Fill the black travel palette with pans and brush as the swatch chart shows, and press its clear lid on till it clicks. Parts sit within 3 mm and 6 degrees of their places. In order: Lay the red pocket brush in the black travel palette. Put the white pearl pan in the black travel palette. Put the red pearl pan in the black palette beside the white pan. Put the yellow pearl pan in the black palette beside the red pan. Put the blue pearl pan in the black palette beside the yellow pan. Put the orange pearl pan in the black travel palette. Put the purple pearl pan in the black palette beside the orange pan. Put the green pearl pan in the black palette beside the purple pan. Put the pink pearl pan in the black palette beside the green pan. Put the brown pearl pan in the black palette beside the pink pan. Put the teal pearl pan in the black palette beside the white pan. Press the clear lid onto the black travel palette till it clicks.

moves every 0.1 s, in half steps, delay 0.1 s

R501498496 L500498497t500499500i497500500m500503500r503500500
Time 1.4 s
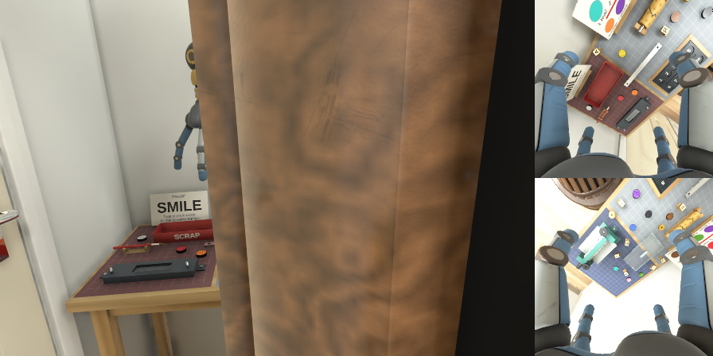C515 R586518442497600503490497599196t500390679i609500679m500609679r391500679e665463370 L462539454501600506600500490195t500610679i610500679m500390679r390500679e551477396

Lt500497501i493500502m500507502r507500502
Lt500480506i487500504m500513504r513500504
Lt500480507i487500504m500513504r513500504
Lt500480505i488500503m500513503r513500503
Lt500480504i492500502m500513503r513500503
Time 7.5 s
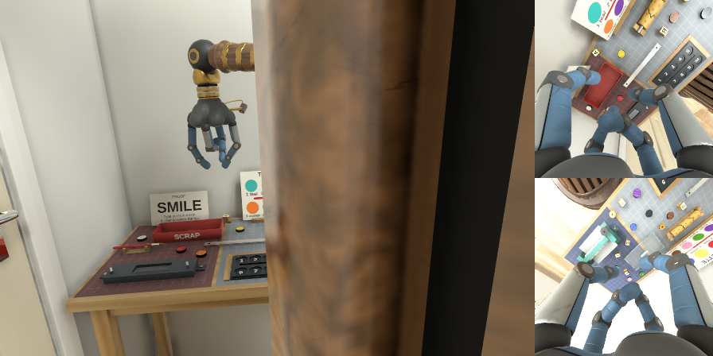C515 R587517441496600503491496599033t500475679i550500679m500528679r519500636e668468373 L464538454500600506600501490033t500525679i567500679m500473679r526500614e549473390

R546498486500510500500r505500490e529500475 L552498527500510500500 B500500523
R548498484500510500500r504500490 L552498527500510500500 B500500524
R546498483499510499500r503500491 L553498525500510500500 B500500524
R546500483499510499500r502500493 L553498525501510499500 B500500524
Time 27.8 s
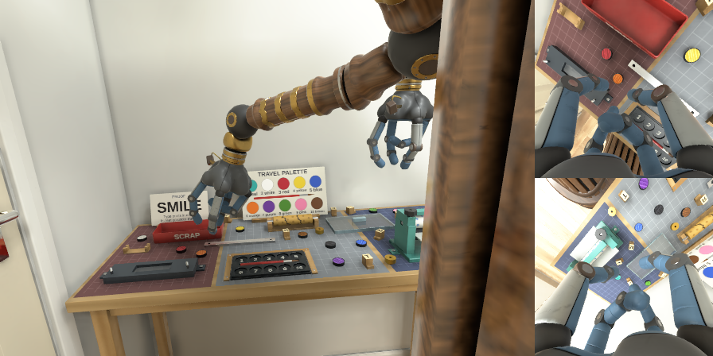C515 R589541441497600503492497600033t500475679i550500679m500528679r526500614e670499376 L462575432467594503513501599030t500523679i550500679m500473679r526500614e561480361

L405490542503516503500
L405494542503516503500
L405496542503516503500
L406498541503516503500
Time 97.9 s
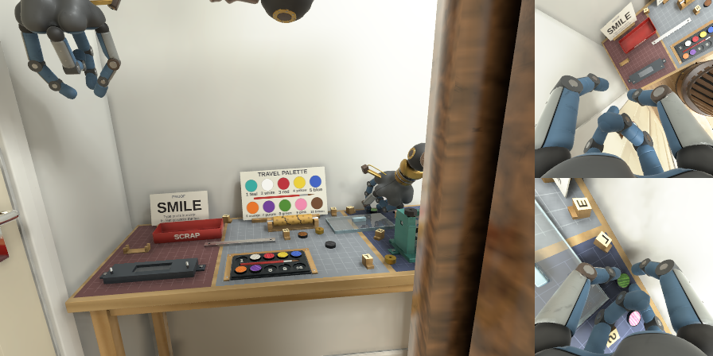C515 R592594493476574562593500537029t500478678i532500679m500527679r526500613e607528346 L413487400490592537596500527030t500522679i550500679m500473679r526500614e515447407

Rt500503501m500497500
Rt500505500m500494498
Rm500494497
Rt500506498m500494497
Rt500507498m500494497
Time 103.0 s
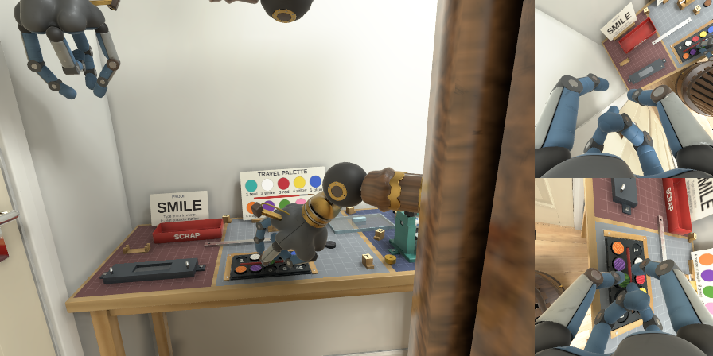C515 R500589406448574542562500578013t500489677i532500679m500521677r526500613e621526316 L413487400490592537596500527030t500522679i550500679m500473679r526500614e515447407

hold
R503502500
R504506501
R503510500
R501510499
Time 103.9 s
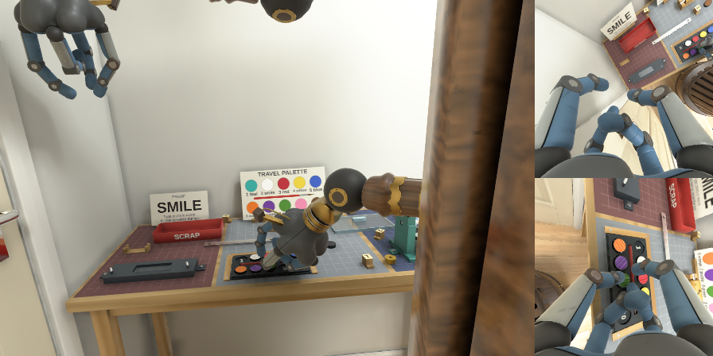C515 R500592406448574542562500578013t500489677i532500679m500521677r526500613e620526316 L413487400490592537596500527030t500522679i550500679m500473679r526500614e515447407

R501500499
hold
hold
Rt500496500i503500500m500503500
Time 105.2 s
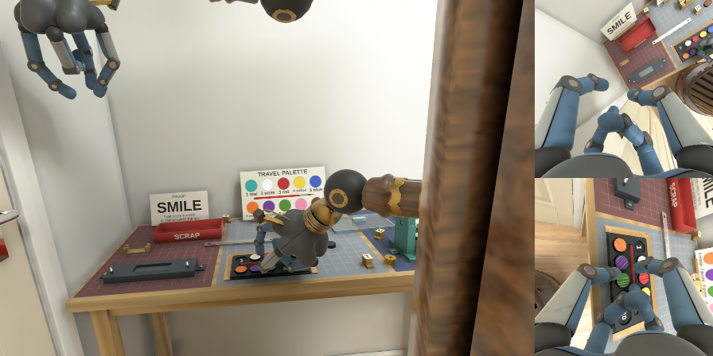C515 R500593406448574542562500578030t500478679i539500679m500527678r526500613e620526316 L413487400490592537596500527030t500522679i550500679m500473679r526500614e515447407

hold
Ri503500500
Ri504500500
R501494499i504500500
R501488499i504500500
R501478499i504500501
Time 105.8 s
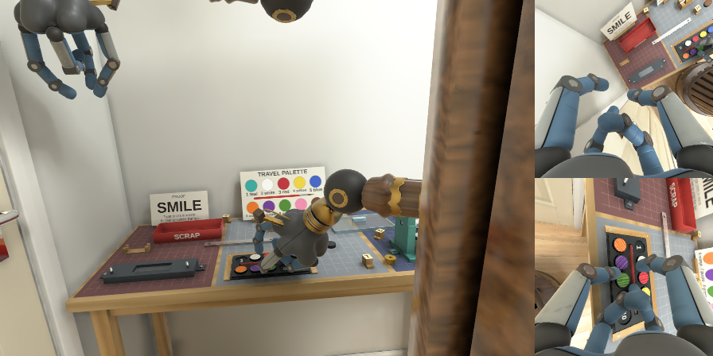C515 R500592406448574542562500578030t500478679i544500678m500527678r526500613e620526316 L413487400490592537596500527030t500522679i550500679m500473679r526500614e515447407

R506470503500502500500i505500501
R522458515500510500500i504500500
R539450529500520500500
R558454541500530500500
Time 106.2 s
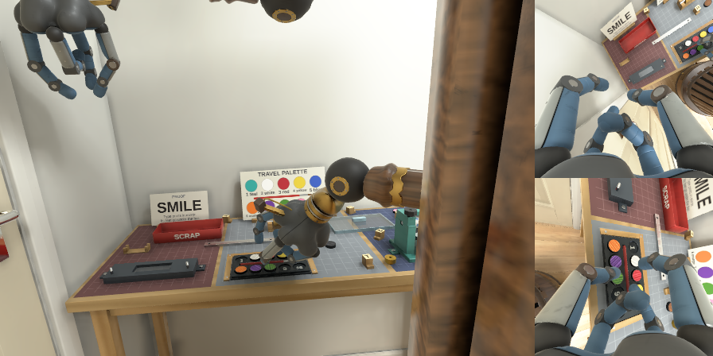C515 R502586408449574543565500576030t500478679i549500679m500527678r526500613e621526315 L413487400490592537596500527030t500522679i550500679m500473679r526500614e515447407

R569464549500536500500e503496489
R574472556501538501500
R574478556503538500500
R574484556501538499500
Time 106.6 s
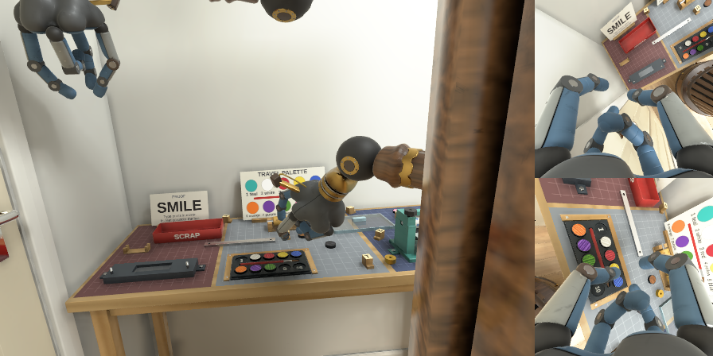C515 R516578419461574554581501558030t500478679i550500679m500527678r526500613e622525311 L413487400490592537596500527030t500522679i550500679m500473679r526500614e515447407

R574488556501540499500
R575490557500540500500
R575492557500538500500
R575494557501538499500
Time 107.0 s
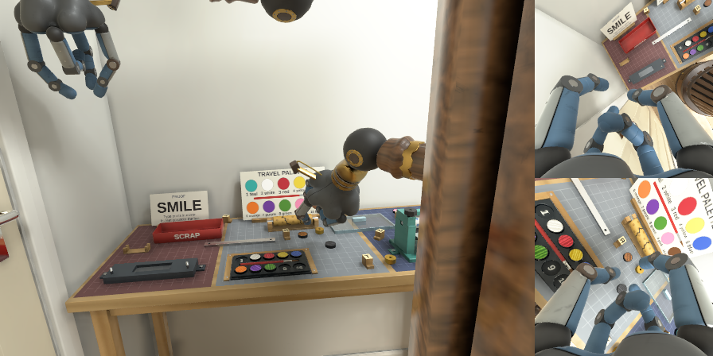C515 R533575432478574563595501532030t500478679i550500679m500527678r526500613e619525310 L413487400490592537596500527030t500522679i550500679m500473679r526500614e515447407

R577496559501538499500
R577498559500540497500
R577500559500540497500
R577502559500538500500
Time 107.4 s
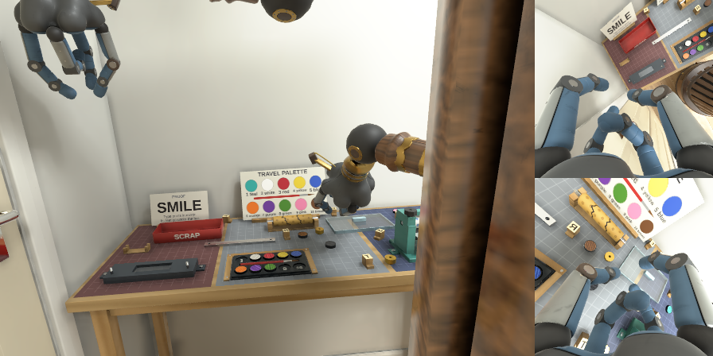C515 R550574446497574567600500504030t500478679i550500679m500527678r526500613e614526314 L413487400490592537596500527030t500522679i550500679m500473679r526500614e515447407

R578502560500538500500
R580504561501538499500
R581506563501538499500
R581508563500538500500
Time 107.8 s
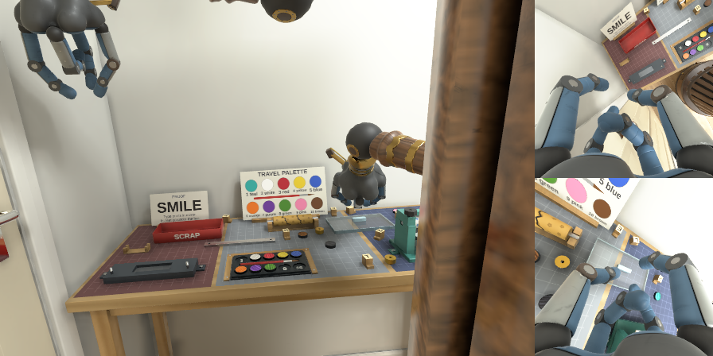C515 R568575459516574565597500475030t500478679i550500679m500527678r526500613e609528324 L413487400490592537596500527030t500522679i550500679m500473679r526500614e515447407

R582510564500538500500
R582512564500536500500
R582514564500534500500
R582518564500532500500
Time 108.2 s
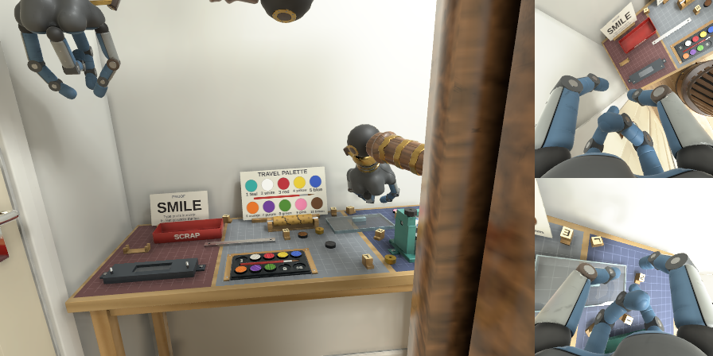C515 R586578474534575557586500449030t500478679i550500679m500527678r526500613e604528338 L413487400490592537596500527030t500522679i550500679m500473679r526500614e515447407

R578522560500530500500
R568526550500522500500
R553528539500512500500
R533526523
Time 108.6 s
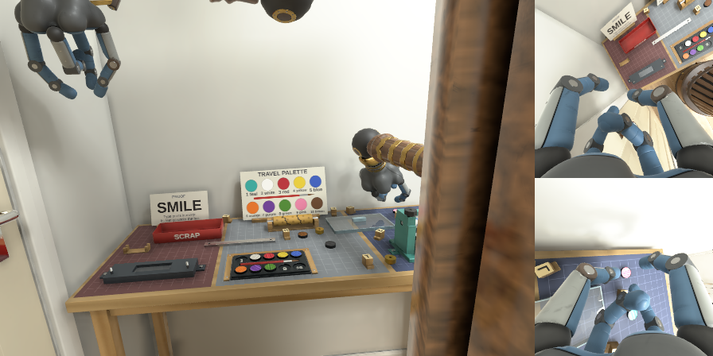C515 R603583487545575548573500432030t500478679i550500679m500527678r526500613e602527353 L413487400490592537596500527030t500522679i550500679m500473679r526500614e515447407

R514520508
R504512501
R501506499
R500504500501500499500
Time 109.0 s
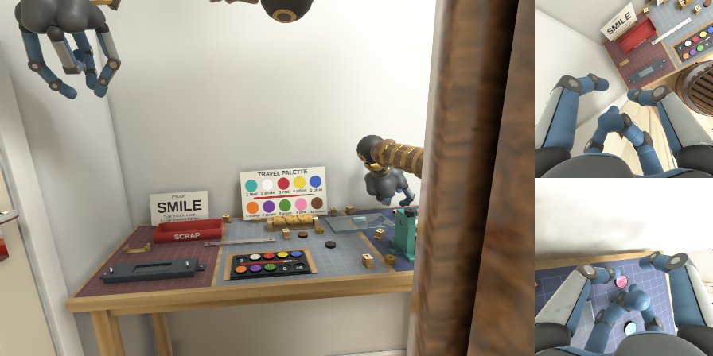C515 R608588491546575547571500430030t500478679i550500679m500527678r526500613e602526356 L413487400490592537596500527030t500522679i550500679m500473679r526500614e515447407

hold
R499500499
hold
hold
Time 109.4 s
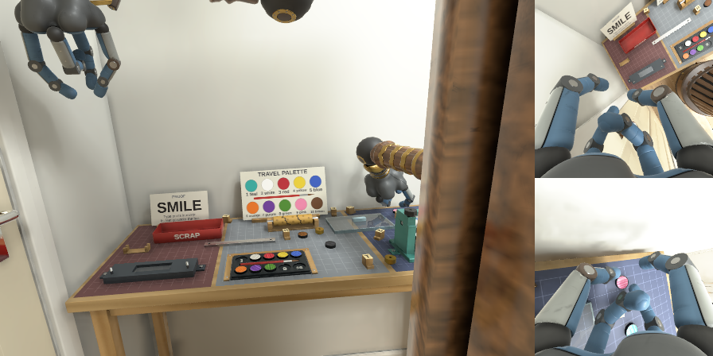C515 R608589491547574548571500430030t500478679i550500679m500527678r526500613e602526357 L413487400490592537596500527030t500522679i550500679m500473679r526500614e515447407

hold
R503500494
R507502490
R508504488
R507504490
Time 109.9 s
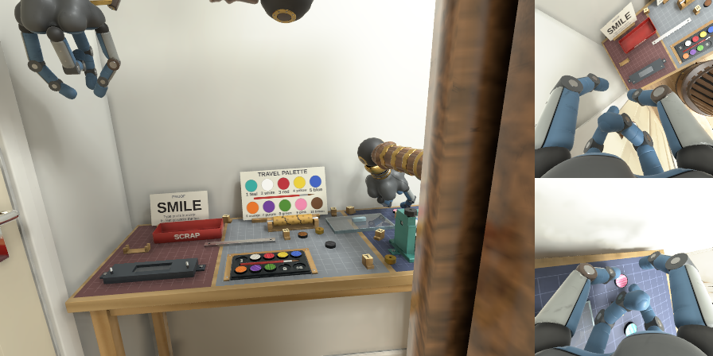C515 R609590490547574548571500430030t500478679i550500679m500527678r526500613e602526356 L413487400490592537596500527030t500522679i550500679m500473679r526500614e515447407

R504506493
R501508496
R500512497
R501514499
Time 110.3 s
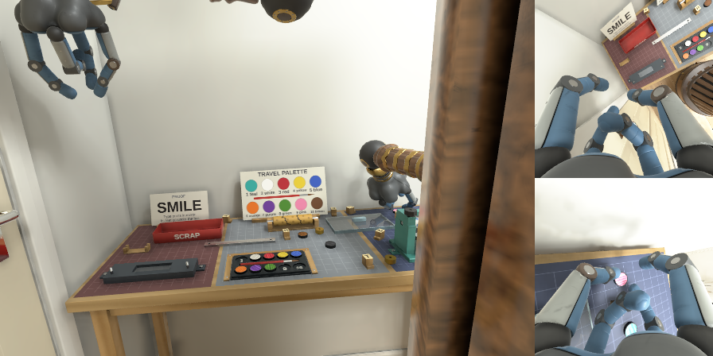C515 R610592489547574548571500430030t500478679i550500679m500527678r526500613e602526355 L413487400490592537596500527030t500522679i550500679m500473679r526500614e515447407

R501510499
R500504497
hold
hold
